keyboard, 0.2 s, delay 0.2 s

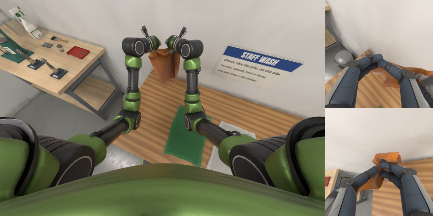R 64 422 630, 0 64 77, 88 36 -30, 2, tips 0 -9 142, 12 11 145, -12 9 144. L -56 423 630, 0 64 77, 94 -26 22, 0, tips 0 5 141, 12 -1 142, -12 -8 145. Base. Head 0 63. Camera 1663, 0 89 45, 100 0 0

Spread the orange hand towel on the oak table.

R> d4 x2 L> a4 s1
